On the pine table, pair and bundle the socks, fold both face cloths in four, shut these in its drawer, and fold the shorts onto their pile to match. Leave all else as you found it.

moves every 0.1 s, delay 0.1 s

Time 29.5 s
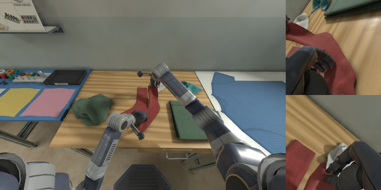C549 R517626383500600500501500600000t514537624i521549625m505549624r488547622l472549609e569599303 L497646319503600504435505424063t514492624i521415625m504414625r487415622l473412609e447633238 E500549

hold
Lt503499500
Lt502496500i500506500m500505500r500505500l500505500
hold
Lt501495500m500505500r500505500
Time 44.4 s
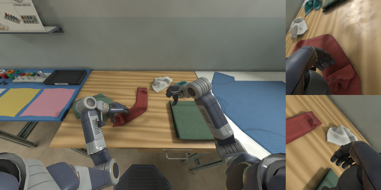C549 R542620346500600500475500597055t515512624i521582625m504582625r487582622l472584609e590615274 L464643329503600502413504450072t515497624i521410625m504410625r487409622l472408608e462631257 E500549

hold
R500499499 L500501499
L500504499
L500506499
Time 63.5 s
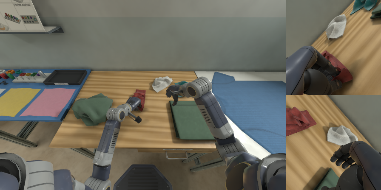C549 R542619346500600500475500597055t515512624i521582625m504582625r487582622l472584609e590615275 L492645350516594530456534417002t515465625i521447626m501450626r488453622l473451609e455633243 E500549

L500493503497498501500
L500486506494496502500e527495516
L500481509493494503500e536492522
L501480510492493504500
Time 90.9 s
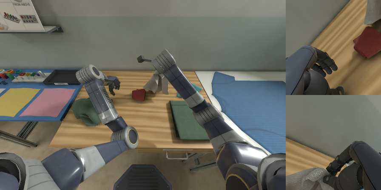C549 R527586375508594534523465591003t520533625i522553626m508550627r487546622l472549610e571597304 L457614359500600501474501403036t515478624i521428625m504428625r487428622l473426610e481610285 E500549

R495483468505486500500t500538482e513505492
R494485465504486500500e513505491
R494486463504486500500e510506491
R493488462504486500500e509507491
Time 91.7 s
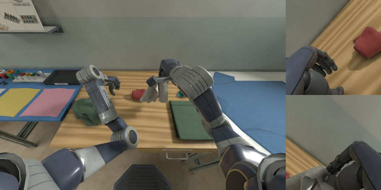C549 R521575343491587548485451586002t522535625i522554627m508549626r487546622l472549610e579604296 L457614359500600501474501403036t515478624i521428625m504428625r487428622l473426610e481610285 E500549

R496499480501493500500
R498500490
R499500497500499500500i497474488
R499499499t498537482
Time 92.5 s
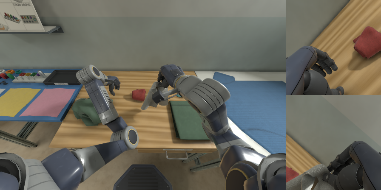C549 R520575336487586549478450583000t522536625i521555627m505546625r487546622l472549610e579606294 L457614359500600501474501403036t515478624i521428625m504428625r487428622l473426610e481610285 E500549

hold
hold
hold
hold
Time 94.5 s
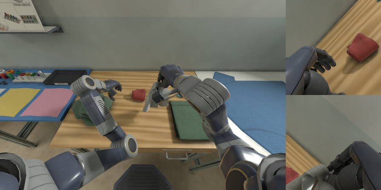C549 R520575336487586549478450584000t522536625i521555627m505546625r487546622l472549610e579606294 L460615350511598515463518409060t515491624i521416625m504416625r487415622l472413609e479619274 E500549

L506503479510509493500
L506503479509509494500
L506503478509509494500
L507503478510509493500
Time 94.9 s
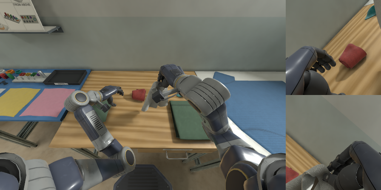C549 R520574336487586549478450584000t522536625i521555627m505546625r487546622l472549610e579605295 L463616343521594526454533417060t515491624i521416625m504416625r487415622l472413609e477623265 E500549

L507504479510509493500
L506504479509509493500e482511464
L506503479509509493500e485507466
L506503479510508493500e499502473
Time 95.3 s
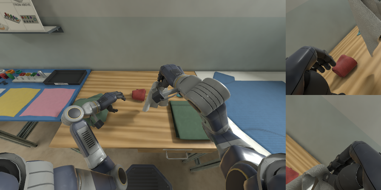C549 R520575336487586549478450584000t522536625i521555627m505546625r487546622l472549610e579606294 L467618334535587536448550431060t515491624i521416625m504416625r487415622l472413609e470630249 E500549

L506503479510508493500e518495486
L507504480509509494500
L506504481508508495500
L504503485506506496500
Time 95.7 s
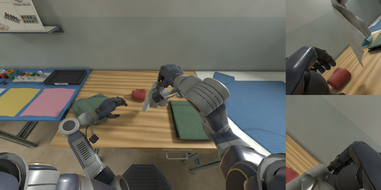C549 R520574336487586549478450584000t522536625i521555627m505546625r487546622l472549610e579605295 L470619326548576543446565447060t515491624i521416625m504416625r487415622l472413609e475628241 E500549

L503502490504504497500
L502501494
L500501498500501499500
L500500499
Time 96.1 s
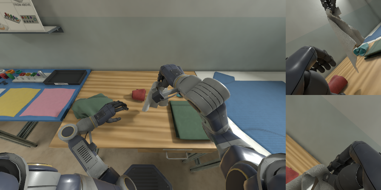C549 R520574336487586549478450584000t522536625i521555627m505546625r487546622l472549610e579605295 L472619321554571546446571455060t515491624i521416625m504416625r487415622l472413609e481626241 E500549

hold
hold
hold
hold
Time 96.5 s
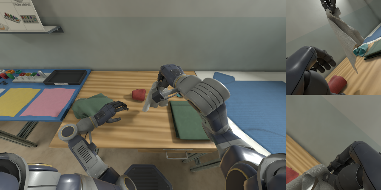C549 R520574336487586549478450584000t522536625i521555627m505546625r487546622l472549610e579605295 L472620321555570545446571455060t515491624i521416625m504416625r487415622l472413609e481626241 E500549

hold
hold
hold
hold
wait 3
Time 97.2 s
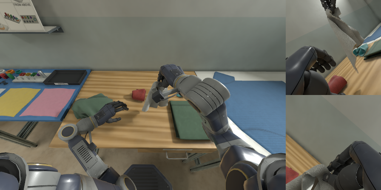C549 R520574336487586549478450584000t522536625i521555627m505546625r487546622l472549610e579605295 L472620321555570545446571455060t515491624i521416625m504416625r487415622l472413609e481626241 E500549

hold
hold
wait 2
R500497499e503496500 L499498499
R500492499e503491500 L499492499e497493499
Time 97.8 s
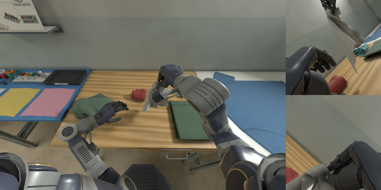C549 R520574336487586549478450584000t522536625i521555627m505546625r487546622l472549610e580605295 L472620321555570545446571455060t515491624i521416625m504416625r487415622l472413609e481626241 E500549

R499485499e501485499 L500485499e498486499
R499479498e499480501 L500479499e498481500
R500474498e499475504 L500474499e497481501
R500474499e499475504 L499475499e497481501
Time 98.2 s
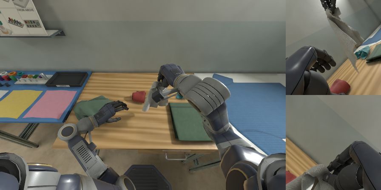C549 R520574336487586549478450584000t522536625i521555627m505546625r487546622l472549610e580606295 L472619321555571545446571455060t515491624i521416625m504416625r487415622l472413609e480627241 E500549

R499478499e500479501 L499479499e499480500
R499479499e500480500 L500479499e500480500
R500480499e500481499 L501480499e500480500
R500481499e500482498 L500481499e500480500
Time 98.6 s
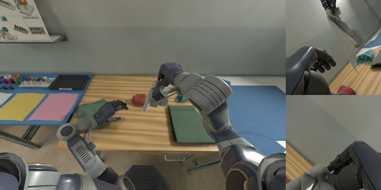C549 R520573336487586549478450584000t522536625i521555627m505546625r487546622l472549610e580604296 L472618321555571545446571455060t515491624i521416625m504416625r487415622l472413609e479627241 E500549

R500480499e500481499 L500480499e499480500
R499479498e500480500 L500480499e499480500
R499480498e500481499 L500480498e500480500
R500484499e501485495 L499484498e502479500
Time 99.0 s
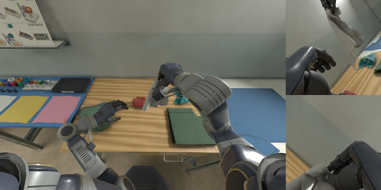C549 R520573336487586549478450584000t522536625i521555627m505546625r487546622l472549610e579605296 L472618321555571545446571455060t515491624i521416625m504416625r487415622l472413609e480627241 E500549

R500490499e502491493 L500491499e502484500
L500497499e500493500
Le499500500
hold
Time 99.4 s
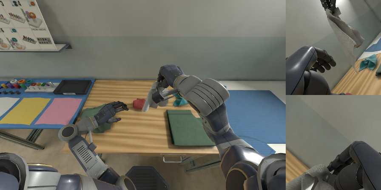C549 R520575336487586549478450584000t522536625i521555627m505546625r487546622l472549610e580605294 L472620321555570545446571455060t515491624i521416625m504416625r487415622l472413609e480626241 E500549

hold
hold
hold
hold
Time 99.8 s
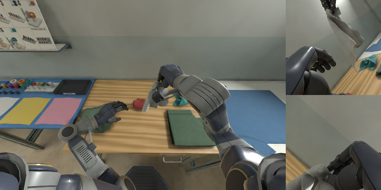C549 R520575336487586549478450584000t522536625i521555627m505546625r487546622l472549610e580605295 L472620321555570545446571455060t515491624i521416625m504416625r487415622l472413609e480626241 E500549

L500500500499500498500
R499500500 L500502501498499496500
R498500502 L499504502498497493500
R498499502 L500504502497497490500
R498499502 L500505502496497489500
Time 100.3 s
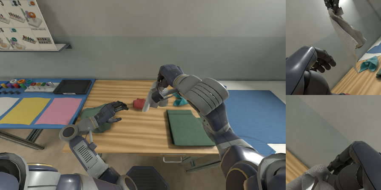C549 R520575337487586549478450584000t522536625i521555627m505546625r487546622l472549610e580605295 L472621322558568545451573452060t515491624i521416625m504416625r487415622l472413609e482625242 E500549

R497499502 L500506503496496489500
R497499502 L500506503496496489500
R497499502 L500506503496497489500
R498499502 L500505503496497488500
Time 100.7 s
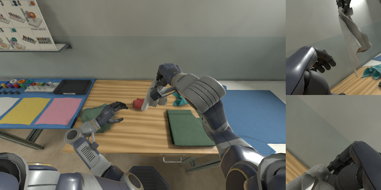C549 R519575338487586549478450584000t522536625i521555627m505546625r487546622l472549610e579605295 L473623324567560544467577445060t515491624i521416625m504416625r487415622l472413609e487622243 E500549

R498499503 L500505502496496488500
R497499503 L500506502496496489500
R497499502 L500506503496496489500
R498499502 L500506503496496488500
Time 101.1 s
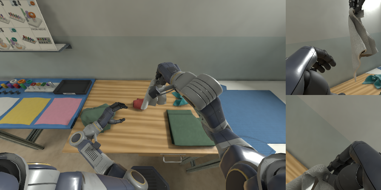C549 R518575340487586549478450584000t522536625i521555627m505546625r487546622l472549610e578604296 L473626325575548545487578439060t515491624i521416625m504416625r487415622l472413609e491619246 E500549

R498499502 L500506503496497488500
R497500502 L500506503496497489500
R497500502 L500506502496496489500
R498499502 L501506502496496489500
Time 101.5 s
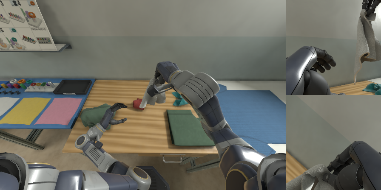C549 R517575342487586549478450584000t522536625i521555627m505546625r487546622l472549610e578604296 L474628327580538546502575434060t515491624i521416625m504416625r487415622l472413609e493617248 E500549

R498499502 L501506503496497489500
R497499503 L500506503496497488500e504496502
R497499503 L500506502496496488500e504496502
R497499502 L501506502496496489500
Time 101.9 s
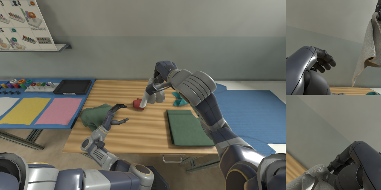C549 R516575343487586549478450584000t522536625i521555627m505546625r487546622l472549610e578604296 L474630329583526549519569430060t515491624i521416625m504416625r487415622l472413609e496615250 E500549

R497499502 L501506503496496489500
R498499502 L501506503496497489500
R498500502 L500506502496497489500
R497500502 L500506502496496488500
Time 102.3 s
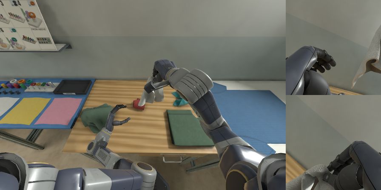C549 R515574345487586549478450584000t522536625i521555627m505546625r487546622l472549610e577604297 L475633331584515552534560428060t515491624i521416625m504416625r487415622l472413609e499613252 E500549

R497499502 L501506502496496488500
R497499503 L501506503496497489500
R497499503 L501506503496497489500
R497499502 L501506502496496489500
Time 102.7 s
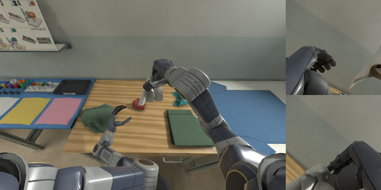C549 R514575347487586549478450584000t522536625i521555627m505546625r487546622l472549610e577603297 L475635332583503556548548426060t515491624i521416625m504416625r487415622l472413609e501610254 E500549

R498499502 L501506502496496488500e504496498
R498500502 L501506502496496488500e501502487
R497500502 L501506502496497489500e500504482
R497499502 L501506502496497489500e500503484
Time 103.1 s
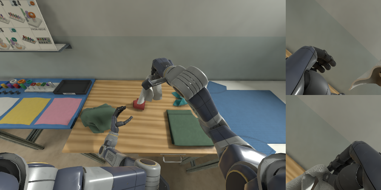C549 R513575348487586549478450584000t522536625i521556627m505546625r487546622l472549610e576603298 L476638334578490562561531427060t515491624i521416625m504416625r487415622l472413609e502609250 E500549

R497499502 L501506503496496489500e501501487
R497499503 L502506503496496488500e502499489
R498499503 L502505502496496488500e502498492
R498499502 L502505502496496489500e503497494
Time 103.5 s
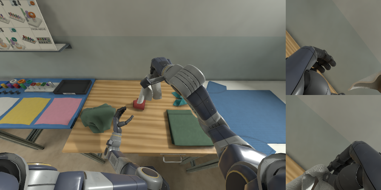C549 R512575350487586549478450584000t522536625i521556627m505546625r487546622l472549610e575603299 L476640336573482566568517429060t515491624i521416625m504416625r487415622l472413609e503609246 E500549

R498499501 L502505502496497490500e503497497
R498499501499500500500 L501504501497498492500e502498499
L500502501498498495500e501498500
hold
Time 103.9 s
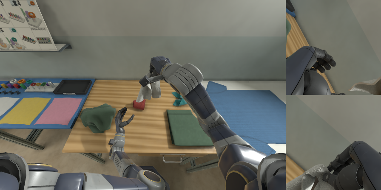C549 R512574351487587548478450584000t522536625i521556627m505545625r487546622l472549610e575602299 L477642337566475571573502432060t515491624i521416625m504416625r487415622l472413609e504608244 E500549

R499500499 L500500499500500499500
hold
L499499499
hold
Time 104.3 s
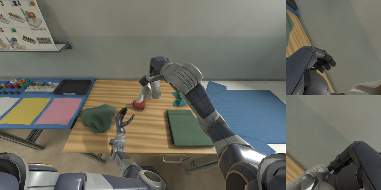C549 R512575351487587548478450584000t522536625i521556627m505545625r487546622l472549610e575602299 L477643337565474571574500433060t515491624i521416625m504416625r487415622l472413609e504608244 E500549

hold
hold
hold
hold
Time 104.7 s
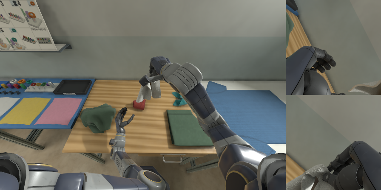C549 R512575351487587548478450584000t522536625i521556627m505545625r487546622l472549610e575602299 L477643337565474571574500432060t515491624i521416625m504416625r487415622l472413609e504608244 E500549

hold
hold
hold
hold
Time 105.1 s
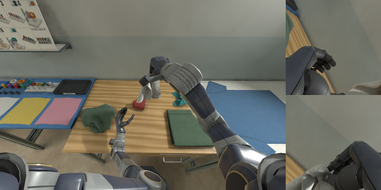C549 R512575351487587548478450584000t522536625i521556627m505545625r487546622l472549610e575602299 L477643337565474571574500432060t515491624i521416625m504416625r487415622l472413609e504608244 E500549

hold
hold
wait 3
L501499501t500495500i500505500m500505500r500505500l500506500
L504498504
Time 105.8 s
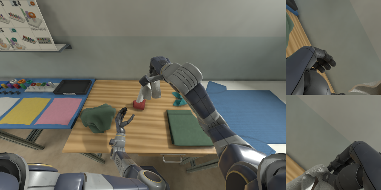C549 R512575351487587548478450584000t522536625i521556627m505545625r487546622l472549610e575602299 L477643337565474571574500432060t515491624i521416625m504416625r487415622l472413609e504608244 E500549

L508498507t500495500i500505500m500505500r500505500l500506500
L510497510t500496500i500504500m500504500r500504500
L512496512t501493500i500504500m500502500
L512497512t500498500i500501500
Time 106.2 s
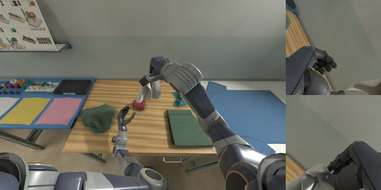C549 R512575351487587548478450584000t522536625i521556627m505545625r487546622l472549610e575602299 L480642341565474571574500433049t515486624i521422625m504422625r487421622l472420609e505607246 E500549

L512497512t500493499i500504499m500503499
L512496512t500501500i500499500m500501500
L512495512t500502500i500499500
L511495512
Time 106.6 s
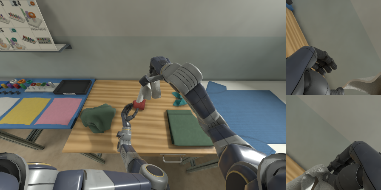C549 R512575351487587548478450584000t522536625i521556627m505545625r487546622l472549610e575602299 L487640348565474571574500432042t515481624i521424625m504424625r487423622l472421609e507604249 E500549

L511495512m500499500
L512495512
L511496512
L511495512
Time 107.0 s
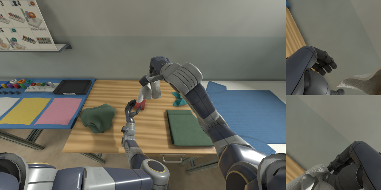C549 R512575351487587548478450584000t522536625i521556627m505545625r487546622l472549610e575602299 L492638353565474571574500432045t515483624i521423625m504423625r487423622l472421609e508602253 E500549

L511495511
L510495511
L507496508
L504497505
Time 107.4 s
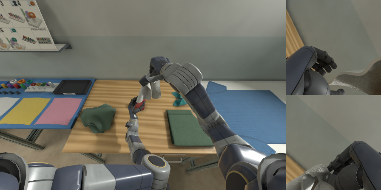C549 R512575351487587548478450584000t522536625i521556627m505545625r487546622l472549610e575602299 L497636359565474571574500432045t515483624i521423625m504423625r487423622l472421609e508600255 E500549

hold
L500499499
hold
hold
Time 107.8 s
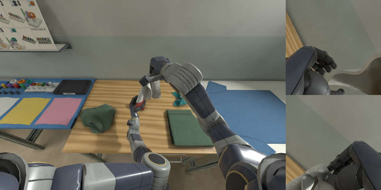C549 R512575351487587548478450584000t522536625i521556627m505545625r487546622l472549610e575602299 L498636360565474571574500432045t515483624i521423625m504423625r487423622l472421609e508600256 E500549

Lt500496500i500504500m500504500r500505500l500505500
Lt500495500i500505500m500505500r500506500l500506500
Li500505500r500506500l500506500
Lt500496500i500505500m500505500r500506500l500505500
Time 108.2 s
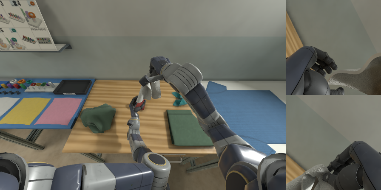C549 R512575351487587548478450584000t522536625i521556627m505545625r487546622l472549610e575602299 L498636360565474571574500432037t515479624i521428625m504428625r487428622l472426609e508600256 E500549

Lt500496500i500505500m500505500r500506500l500505500
Lt500496500i500505500m500505500r500506500l500505500
Lt500496500i500505500m500505500r500506500l500505500
Lt500496500i500505500m500505500r500506500l500505500
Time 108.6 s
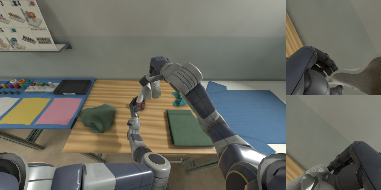C549 R512575351487587548478450584000t522536625i521556627m505545625r487546622l472549610e575602299 L498636360565474571574500432028t515475624i521433625m504433625r487435622l472432609e508600256 E500549

Lt500496500i500505500m500505500r500506500l500505500
Lt500496500i500505500m500505500r500506500l500505500
Lt500495500i500505500m500505500r500506500l500505500
Lt500495500i500505500m500505500r500506500l500505500
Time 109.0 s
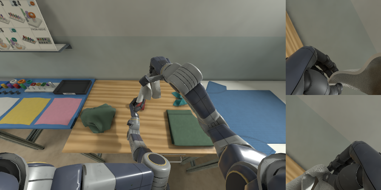C549 R512575351487587548478450584000t522536625i521556627m505545625r487546622l472549610e575602299 L498636360565474571574500432017t515471624i521439625m504439625r487442622l472438609e508600256 E500549

Lt500495500i500505500m500505500r500506499l501505500
Lt500495500i500505500m500505500r500506499l501505500
Lt499495500i500505500m500505500r500506500l500505500
Lt499495500i500506500m500505500l500505500
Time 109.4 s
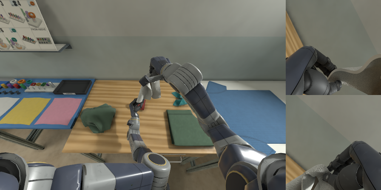C549 R512575351487587548478450584000t522536625i521556627m505545625r487546622l472549610e575602299 L498636360565474571574500432005t516465624i521445626m504445625r487450621l473444609e508600256 E500549

Lt500495500i500506499m500505500l500505500
Lt500494500i500507499m500505500l500504500
Lt500492499m500505499
Lt501488496i499507497m500504498
